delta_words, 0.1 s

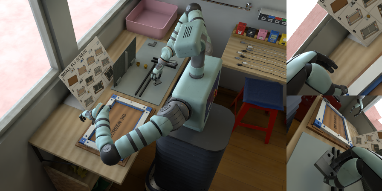R 90 1302 1298, 0 100 1, -81 0 -59, 17, tips 12 23 105, 17 53 105, 3 52 105. L -309 1257 917, -9 99 4, 90 10 -43, 42, tips 12 -12 105, 18 -66 105, 3 -66 105. Base. Camera 1384, 0 75 66, 100 0 0

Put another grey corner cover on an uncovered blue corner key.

R left 19 up 2 near 51 ccw 8 close 15t501516496i499490496m500493497 L right 0 close 1t500500500i500500500m500500500 B500500500
